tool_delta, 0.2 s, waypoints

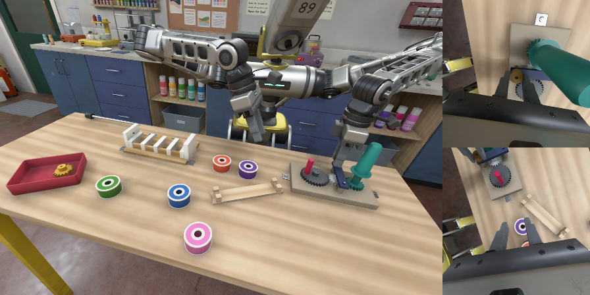R 116 268 474, 41 90 -16, -36 0 -93, 34. L 360 342 469, 0 100 0, -38 0 -93, 26. Base. Camera 411, 3 56 83, 100 -5 0

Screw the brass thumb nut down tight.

R500501501499500501500 L500500500500500603474 B500500500
